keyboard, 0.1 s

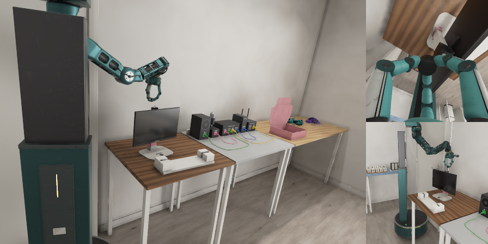R -181 271 1445, -7 100 -1, 66 4 -75, 28, tips 0 -22 152, 20 11 152, -18 11 152. Base. Camera 1408, 3 27 96, 99 -11 0

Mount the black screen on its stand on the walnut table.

> d8 f2 s4 q1 l1 x15
